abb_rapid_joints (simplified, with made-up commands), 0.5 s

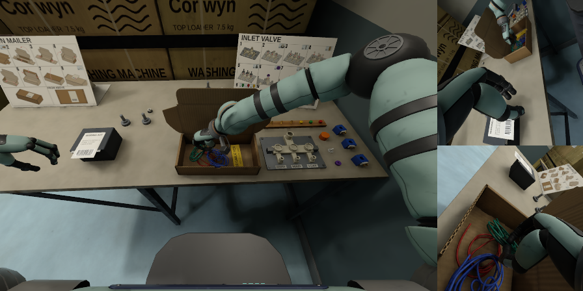R joints 105 30 -115 96 93 -16 23, 448 56 934, 0 0 -100, 31 95 0, 0, tips 15 29 91, 16 44 92, 6 38 53. L joints 91 128 -100 119 -61 64 98, 307 433 1072, 0 0 -100, -58 81 0, 24, tips 13 -21 105, 17 -58 105, 3 -58 105. Torso joints 293. Base. Head 0 49. Camera 109 2 1414, 60 0 -80, 0 -100 0
T_ROB_R: MoveAbsJ [105.3,30.3,-114.6,95.6,92.8,-16.4,22.7], v10, fine, tool0;
T_ROB_R: g_MoveTo 0.0;
T_ROB_R: Set_thumb [14.8,29.2,90.6];
T_ROB_R: Set_index [15.8,43.9,91.9];
T_ROB_R: Set_middle [5.8,37.7,52.8];
T_ROB_L: MoveAbsJ [90.5,128.3,-100.1,118.5,-60.8,63.7,98.0], v10, fine, tool0;
T_ROB_L: g_MoveTo 23.8;
T_ROB_L: Set_thumb [12.8,-21.3,104.8];
T_ROB_L: Set_index [17.5,-57.6,105.2];
T_ROB_L: Set_middle [3.3,-57.9,105.4];
Set_torso [293.3];
Set_base [0.0,0.0,0.0];
Set_head [0.0,48.8];

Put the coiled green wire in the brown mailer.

T_ROB_R: MoveAbsJ [101.3,29.8,-115.8,94.2,85.0,-14.5,26.1], v80, fine, tool0;
T_ROB_R: Set_thumb [15.6,36.7,86.9];
T_ROB_R: Set_index [17.0,37.7,88.1];
T_ROB_R: Set_middle [5.8,37.7,52.7];
T_ROB_L: g_MoveTo 23.9;
T_ROB_L: Set_index [17.5,-57.8,105.2];
T_ROB_L: Set_middle [3.3,-58.1,105.5];
